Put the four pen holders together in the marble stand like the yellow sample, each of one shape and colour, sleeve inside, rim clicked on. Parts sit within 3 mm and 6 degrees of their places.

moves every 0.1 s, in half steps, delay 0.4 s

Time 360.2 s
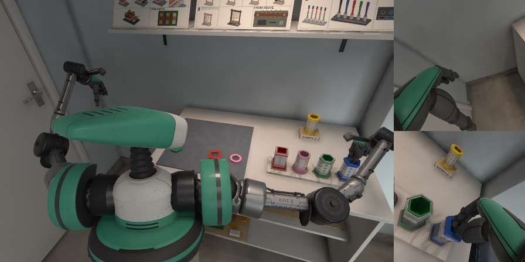C536 R652666414500600500532500595000t515543624i524552625m506551624r490541560l479540555e582639343 L372623497500600500500500400096t515512623i521394624m504394625r487393622l472396602e353629411

R506528495r500501497l500501498
R506528495l500501498
hold
Rr500501499
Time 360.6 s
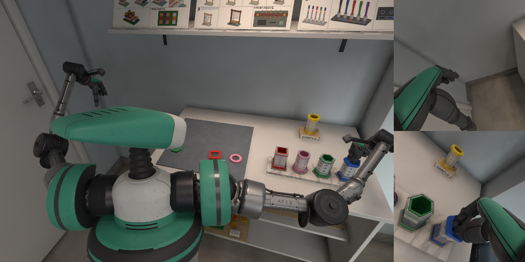C536 R652667414501600502532498595000t515545623i524551625m506549622r490541559l479541554e582640343 L372623497500600500500500400096t515512623i521394624m504394625r487393622l472396602e353629411

Rr500501499
R506530495
R506536495
R508540494494500502500
R507542492
R508542491
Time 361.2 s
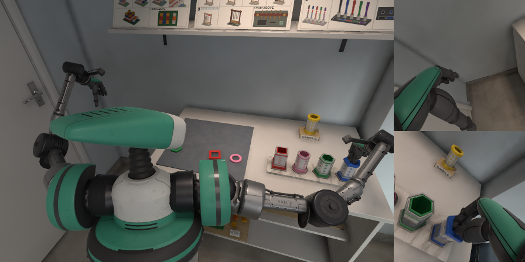C536 R652667414501600502532498595000t515545623i524551625m505549622r490543556l478542551e582640343 L372623497500600500500500400096t515512623i521394624m504394625r487393622l472396602e353629411

R510542493
hold
hold
hold
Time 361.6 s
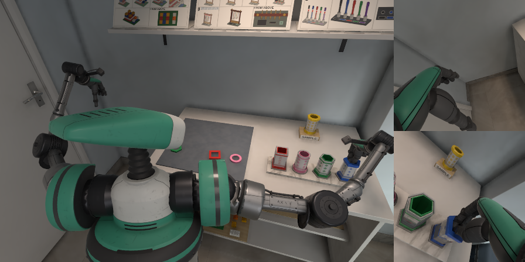C536 R652667414502600503532497595000t515545624i523550625m505548622r490543556l478542551e582640342 L371623497500600500500500400096t515512623i521394624m504394625r487393622l472396602e353629411

R508530494
R506520495
R505508496
R503498498
R502488499
R500482500
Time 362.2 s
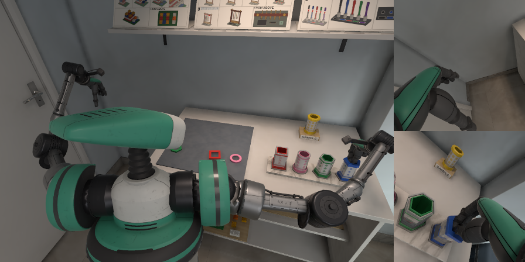C536 R652667414502600502532497595000t515545624i523550625m505548622r490543556l478542551e582640342 L371623497500600500500500400096t515512623i521394624m504394625r487393622l472396602e353629411

R500478500t501510496m500497499
R501480502t501512495m500496498
hold
R500496500
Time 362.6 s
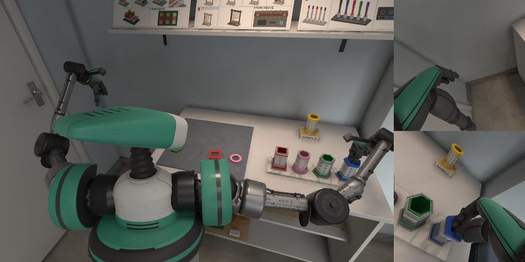C536 R652665414500600500532500595000t515545623i524551625m505550624r490543556l478542551e582639343 L373623497500600500500500400096t515512623i521394624m504394625r487393622l472396602e353629411

hold
Rm500496498
Rt501508497i499496498m500498499r500501499l500500499
R500494500t500496501i500506501m501508502r500500501l501499501
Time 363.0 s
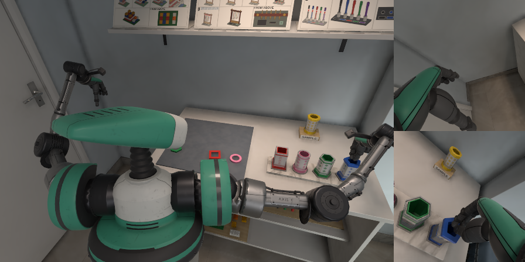C536 R653662414500600500532500595000t515545623i524551625m505551624r490543556l478542551e582638345 L372623497500600500500500400096t515512623i521394624m504394625r487393622l472396602e353629411

R500486500t500474502i503523502m501526503r500499504l501499502
R498472501t500460501i502534501m500532502r500496507l501498507
R494462502t500463500i501531500m500531500r500498508l500498505
R472464509t500479498i498518498l500499503
R443474518t500492499m500508499l500500502
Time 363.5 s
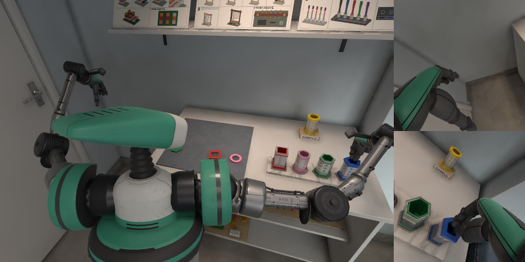C536 R652662414500600500532500595000t515545623i524553625m506552624r490543556l478542551e582638345 L372623497500600500500500400096t515512623i521394624m504394625r487393622l472396602e353629411

R418490525r500500502e490528464
R399502529501500502500l500500502
R390510534
R388514535
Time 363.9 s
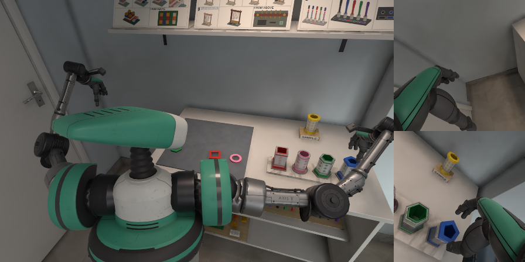C536 R650655415500600500532500595066t515506625i525587626m506588626r490540564l478539557e583637346 L372623497500600500500500400096t515512623i521394624m504394625r487393622l472396602e353629411

R388514535501502502500e491516474
R390516534e493514485
R390516534500502503500e496510491
R390516534
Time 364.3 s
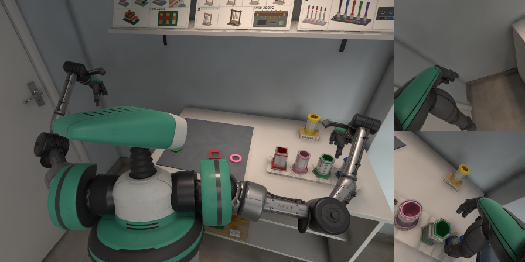C536 R631654421501600500532500595070t515504624i524589625m506590626r490540566l478540559e580642337 L372623497500600500500500400096t515512623i521394624m504394625r487393622l472396602e353629411

R390514534
R389516532
R390514534501502502500e506492518
R390514534e509490531
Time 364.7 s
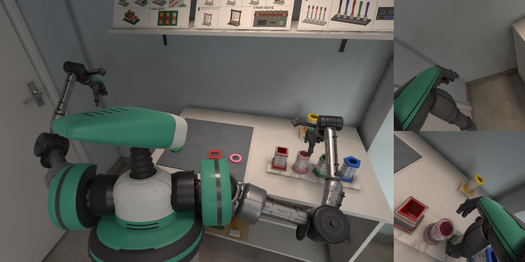C536 R611657428501600500533500594070t515504624i524589625m506590626r490540566l478539559e579645333 L372623497500600500500500400096t515512623i521394624m504394625r487393622l472396602e353629411

R390514534e510486540
R390514534498502501500
R390512534
R390516534
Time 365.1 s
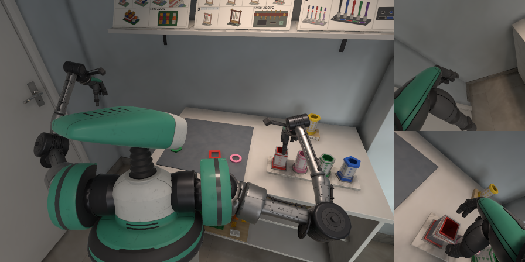C536 R585661436500600500535500594070t515504624i524589625m506590626r490540566l478539559e580643335 L372623497500600500500500400096t515512623i521394624m504394625r487393622l472396602e353629411

R390516534501502502500
R390514534
R390514534
R390514534
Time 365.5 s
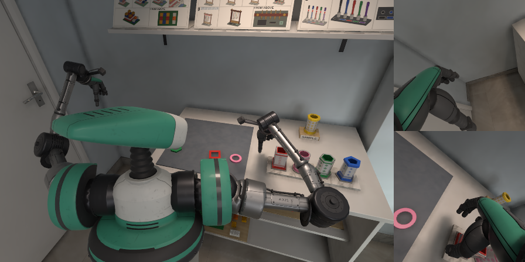C536 R562663444500600500536500593070t515504624i524589625m506590626r490540566l478539559e582638345 L372623497500600500500500400096t515512623i521394624m504394625r487393622l472396602e353629411

R390514531498502501500e475462609
R392512533e464458611
R392512533500502500500e451462610
R390514534e443470607
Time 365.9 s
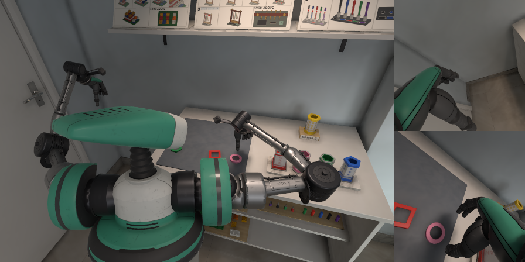C536 R539666452500600500537500593070t515504624i524589625m506590626r490540566l478539559e583631363 L372623497500600500500500400096t515512623i521394624m504394625r487393622l472396602e353629411

R390514534501502502500e431470601
R390512534
R389512532
R389520530500502500500
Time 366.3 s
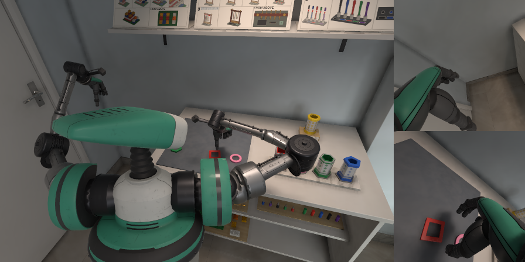C536 R517669459501600499538500592070t515504624i524589625m506590626r490540566l478539559e576622386 L372623497500600500500500400096t515512623i521394624m504394625r487393622l472396602e353629411

R390516534e406494572
R392516533e403496561
R397522531501502502500e403502551
R407528526
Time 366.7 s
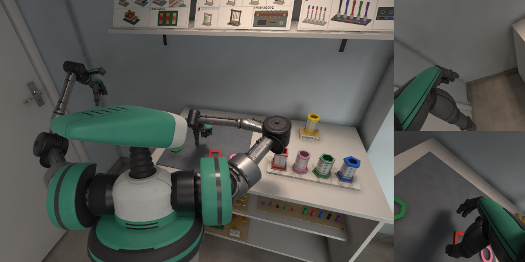C536 R494672467500600500539500592070t515504624i524589625m506590626r490540566l478539559e560618407 L372623497500600500500500400096t515512623i521394624m504394625r487393622l472396602e353628411

R436534519
R467534510
R491522504
hold
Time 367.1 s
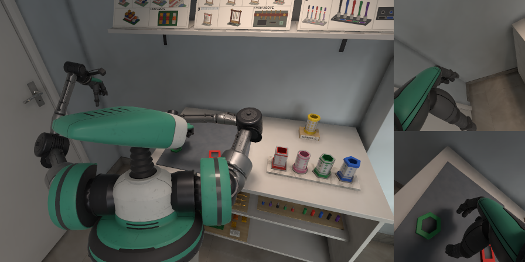C536 R471676475500600499541500591070t515504624i524589625m506590626r490540566l478539559e540617421 L372623498500600500500500400096t515512623i521394624m504394625r487393622l472396602e353629411

hold
hold
R499514498500502500500
R499528498
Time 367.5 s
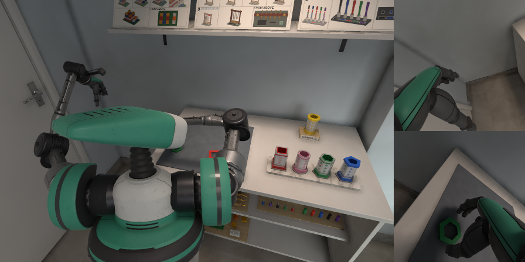C536 R462683478500600500541500591070t515504624i524589625m506590626r490540566l478539559e530621425 L372623497500600500500500400096t515512623i521394624m504394625r487393622l472396602e353629411

R500536497500502500500
R500530497
R499518498
hold
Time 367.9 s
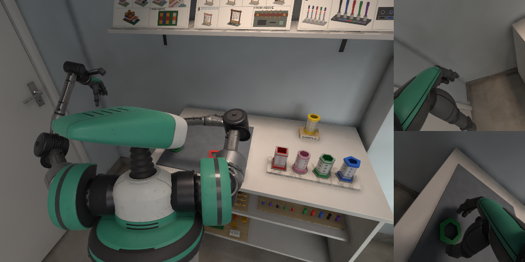C536 R462684478500600500541500591070t515504624i524589625m506590626r490540566l478539559e530621425 L372623497500600500500500400096t515512623i521394624m504394625r487393622l472396602e353629411

hold
Rt500503500i500497500m500497500
Rt500506500i500494500m500495500
hold
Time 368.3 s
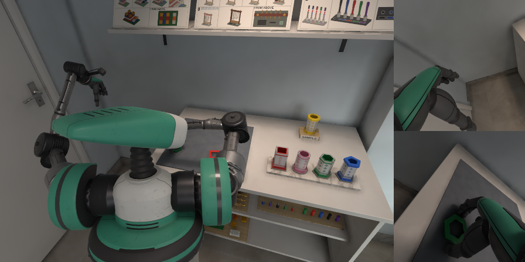C536 R462689478500600500542500591070t515504624i524589625m506589625r490540566l478539559e530624426 L372623497500600500500500400096t515512623i521394624m504394625r487393622l472396602e353629411

Rt500505500i500494500m500495500
Rt500505500i500495500m500495500
Ri500495500
Rt500499500i499500500m500495500
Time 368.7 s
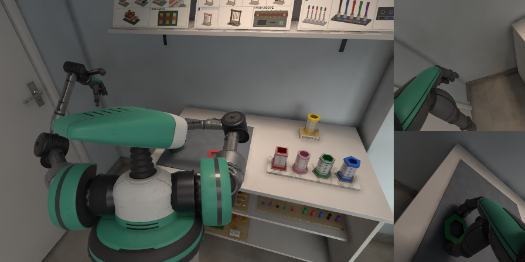C536 R462689478500600501542499591064t515507624i524585625m506589625r490540566l478539559e530624426 L372623497500600500500500400096t515512623i521394624m504394625r487393622l472396602e353629411

Rt500499500m500495500
hold
Rm500495500
hold
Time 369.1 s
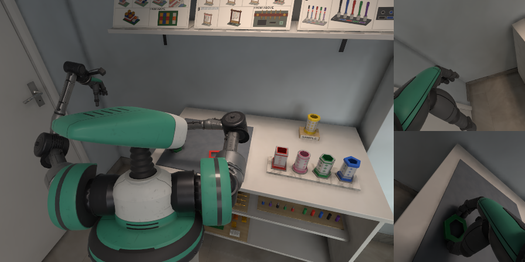C536 R462689478500600501542499591058t515510624i524581625m506586625r490540566l478539559e530624426 L372623497500600500500500400096t515512623i521394624m504394625r487393622l472396602e353629411

Rm500495500
hold
Rm500495500
hold
Rt500505500i500498500m500499500
Rt500512500i500495500m500496500r500500497l501500499
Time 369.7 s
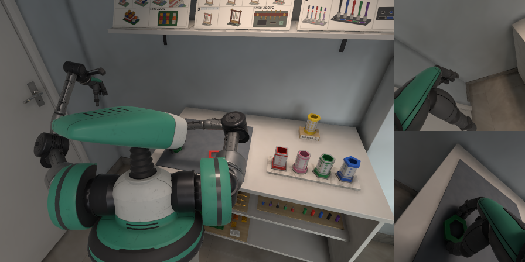C536 R462689478500600501542499591058t515509624i523582625m506582625r490540566l478539559e530624426 L372623497500600500500500400096t515512623i521394624m504394625r487393622l472396602e353629411

Rt501519499i500492500m500493499l501500497
Rt501518498i500491499r500500497
Rt501518498i500490499m500490498r500500497
Rr500500497l501500498
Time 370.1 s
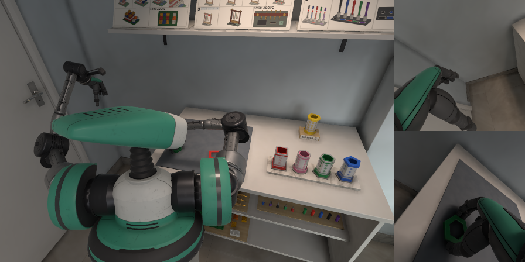C536 R462689478500600501542499591057t515509624i523582625m506581625r490540566l478539559e530624426 L372623497500600500500500400096t515512623i521394624m504394625r487393622l472396602e353629411

Ri499490499l501501498
Rr500500497l500501498
R502502499
R503492498r500501497l500500498
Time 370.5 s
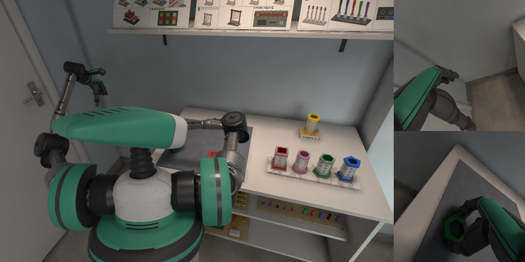C536 R462689478500600501542499591054t515512625i524581625m506581625r490540562l479540556e530624426 L372623497500600500500500400096t515512623i521394624m504394625r487393622l472396602e353629411

R506480498e509484496
R509462496l500501498e511476494
R512450496r499501498e514472492
R515444496
R516440495
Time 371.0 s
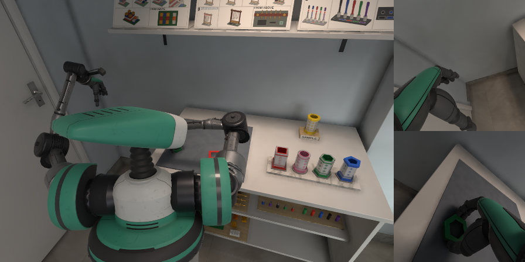C536 R462689477500600500542500591054t515511625i523580625m506580625r490541558l479540553e530624425 L372623497500600500500500400096t515512623i521394624m504394625r487393622l472396602e353629411

R527448492r500502499l500500499
R537458489
R551470484
R559476482
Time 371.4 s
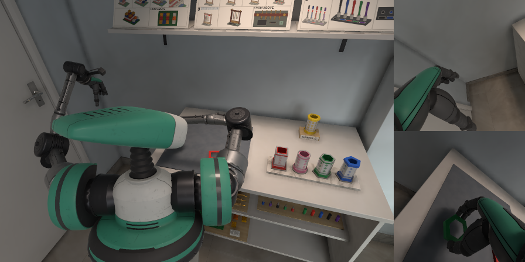C536 R465678476500600500542500591054t515511625i523580625m506580625r490542556l478541552e533619424 L372623497500600500500500400096t515512623i521394624m504394625r487393622l472396602e353629411

R567484479e562492465
R570488479e565494460
R571490478499498498500e563498457
R570492479
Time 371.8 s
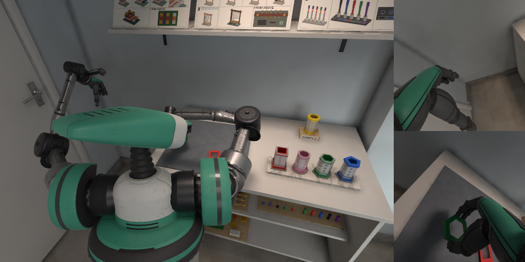C536 R473670474500600500542500591054t515511625i523580625m506580625r490543556l478541551e541616420 L372623497500600500500500400096t515512623i521394624m504394625r487393622l472396602e353629411

R570492479500498500500
R571494478
R571492478
R571494478
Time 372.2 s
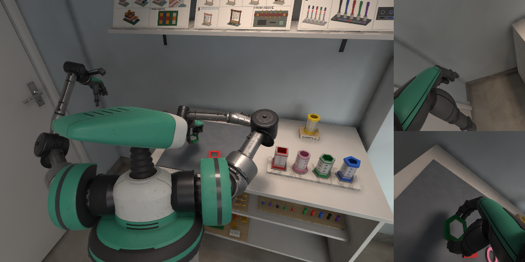C536 R488668469500600500541500591054t515511625i523580625m506580625r490543556l478541551e554615412 L372623497500600500500500400096t515512623i521394624m504394625r487393622l472396602e353629411

R571494478499498498500
R570492479
R570492479500498500500
R571492478
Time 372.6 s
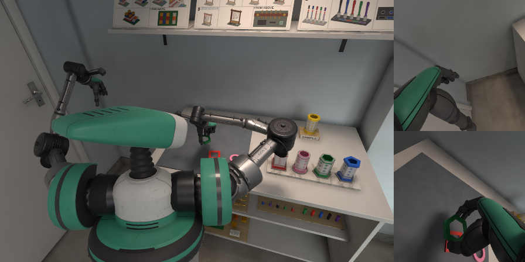C536 R503667464500600500541500591054t515511625i523580625m506580625r490543556l478541551e566618401 L372623497500600500500500400096t515512623i521394624m504394625r487393622l472396602e353629411

R571492478
R570492479499498498500
R570492479
R571492478
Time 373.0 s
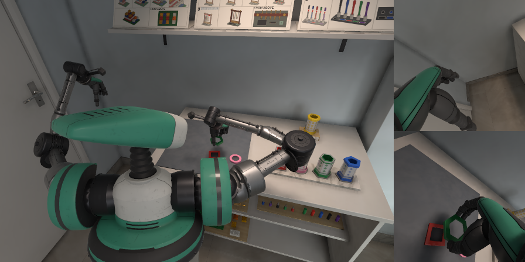C536 R517665459500600500540500592054t515511625i523580625m506580625r490543556l478541551e575622387 L372623497500600500500500400096t515512623i521394624m504394625r487393622l472396602e353629411

R571492478
R571492478502498499500
R571494478
R570494477e501528439
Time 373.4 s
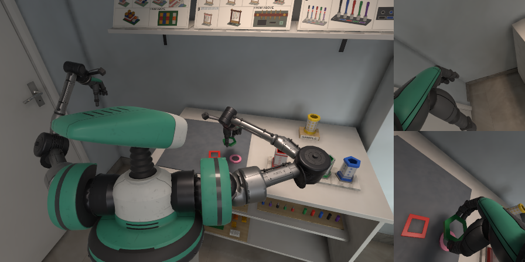C536 R532664454500600500539500592054t515511625i523580625m506580625r490543556l478541551e581627373 L372623497500600500500500400096t515512623i521394624m504394625r487393622l472396602e353629411

R571492478e497530444
R570492479500498500500e494530449
R570490479e495524454
R571492478
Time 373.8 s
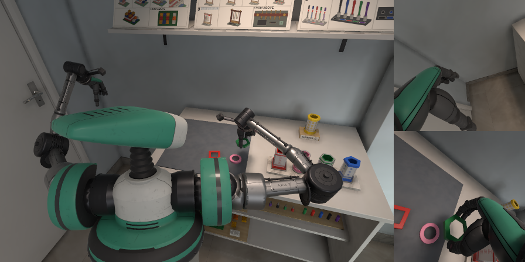C536 R547663450500600500538500593054t515511625i523580625m506580625r490543556l478541551e583631358 L372623497500600500500500400096t515512623i521394624m504394625r487393622l472396602e353629411

R571494478
R570494479499498498500
R570492479
R571492478
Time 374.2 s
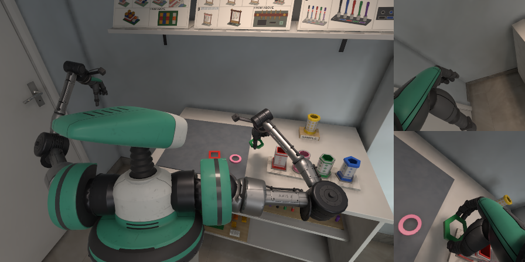C536 R562661445500600500537500593054t515511625i523580625m506580625r490543556l478541551e583637347 L372623497500600500500500400096t515512623i521394624m504394625r487393622l472396602e353629411

R571492478e493518478
R571492478500498500500
R571492478
R571492478
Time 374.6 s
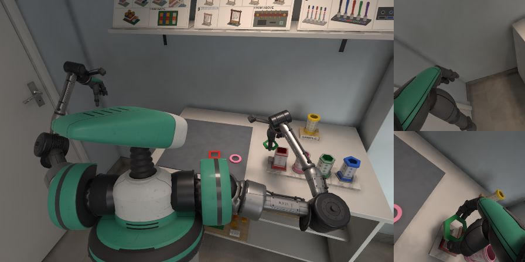C536 R576660440500600500536500593054t515511625i523580625m506580625r490543556l478541551e581641340 L372623497500600500500500400096t515512623i521394624m504394625r487393622l472396602e353629411

R570494477
R571492478502498499500e498506497
R570492479e498510501
R570492479
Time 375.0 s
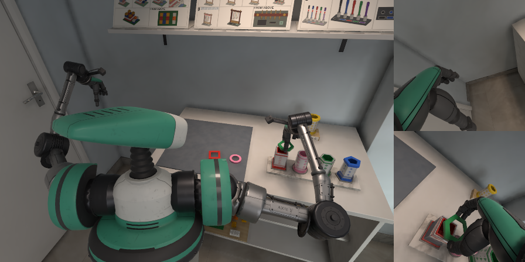C536 R591658435500600500535500594054t515511625i523580625m506580625r490543556l478541551e580643335 L372623497500600500500500400096t515512623i521394624m504394625r487393622l472396602e353629411

R571494478499500498500
R571494478499498498500
R570496479
R569498478
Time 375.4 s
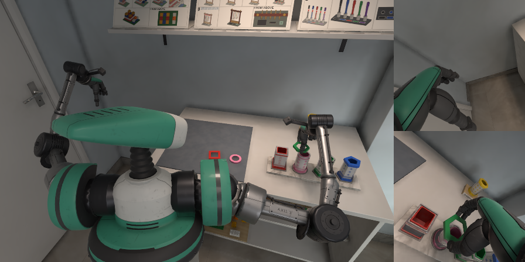C536 R604657431500600500534500594054t515511625i523580625m506580625r490543556l478541551e579644334 L372623497500600500500500400096t515512623i521394624m504394625r487393622l472396602e353629411

R563508480
R555516483e503502510
R534522489
R516522495
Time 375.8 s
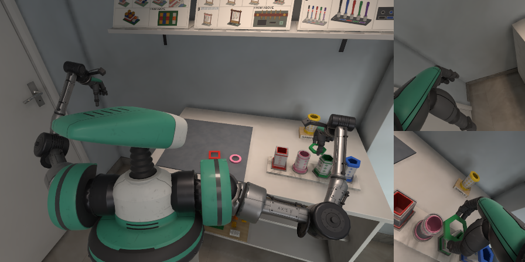C536 R621656426500600500532500595054t515511625i523580625m506580625r490543556l478541551e580643335 L372623497500600500500500400096t515512623i521394624m504394625r487393622l472396602e353629411

hold
hold
R497500500500498500500
Rt500518497
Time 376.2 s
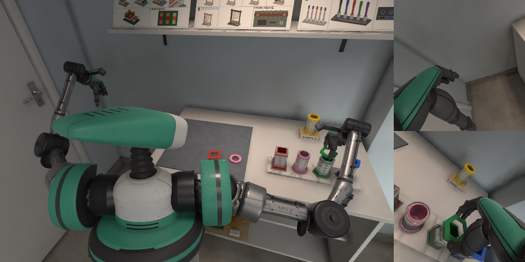C536 R630660422500600500532500595054t515511625i523580625m506580625r490543556l478541551e580643337 L372623497500600500500500400096t515512623i521394624m504394625r487393622l472396602e353629411

R500500500
R502500499
R500504497
R499508496502500499500
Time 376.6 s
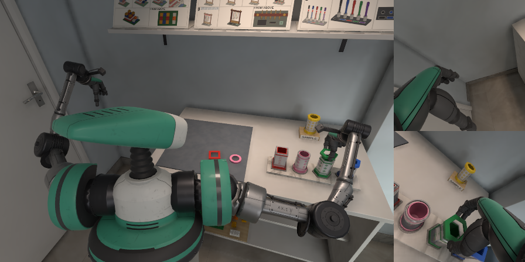C536 R630661422500600500532500595054t515511625i523580625m506580625r490543556l478541551e580643336 L372623497500600500500500400096t515512623i521394624m504394625r487393622l472396602e353629411

R499512496
R500514497
R500512500
R500510500
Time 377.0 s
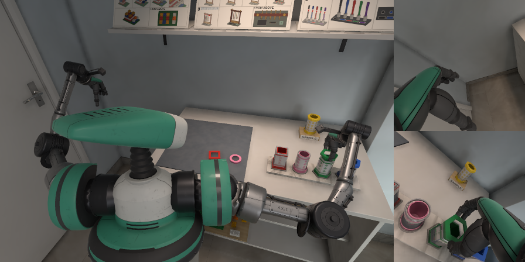C536 R630662422500600500532500595054t515511624i523580625m506580625r490543556l478541551e580644336 L372623497500600500500500400096t515512623i521394624m504394625r487393622l472396602e353629411

R500508500
R500506500t501514499i499493499m500493499
R500504500t500505500i500498500m500498500
Rt500499500i500501500m500501500
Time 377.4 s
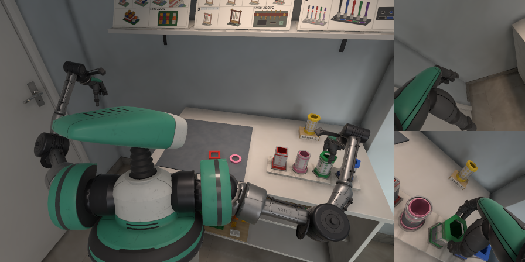C536 R630665422501600500532500595054t515511624i523580625m506580625r490543556l478541551e579644334 L372623497500600500500500400096t515512623i521394624m504394625r487393622l472396602e353629411

Rt500499500i500501500m500501500
Rt500498500i500502500m500502500
Rt500498500i500503500m500502500
Rt500495500i500506500m500505500r500499501l500499501
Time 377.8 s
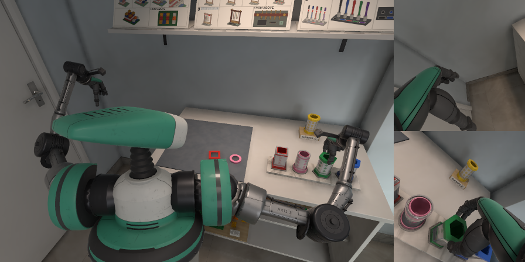C536 R631666422500600500532500595055t515510624i523581625m506581625r490543556l478541551e579645334 L372623497500600500500500400096t515512623i521394624m504394625r487393622l472396602e353629411

Rt500496500m500505500r500499502
Rr500498506l500499504
Rm500502500r500499504
R499498498t501500500r500498507l501499506
R499490498r500499505
R500482497t500501500l500500503
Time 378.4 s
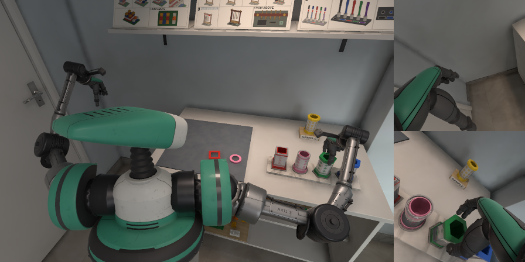C536 R631666422501600500532500595066t515505624i523587625m506586625r490542556l478541551e579645334 L372623497500600500500500400096t515512623i521394624m504394625r487393622l472396602e353629411

R502480496r500500502l500500502
R501486494498500501500
R499494496
R500498497
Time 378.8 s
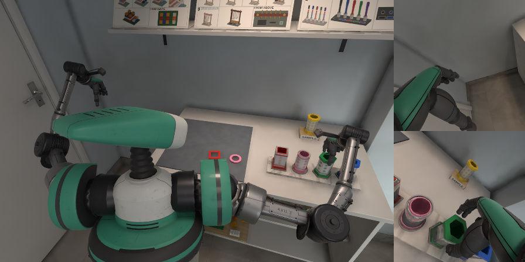C536 R630665422501600500532500595068t515505624i523588625m506588625r490540564l478539557e579645334 L372623497500600500500500400096t515512623i521394624m504394625r487393622l472396602e353629411

hold
Rt500503500i500497500m500497500
Rt500509500i500491500m500492500
Rt500512500i500488500m500488500
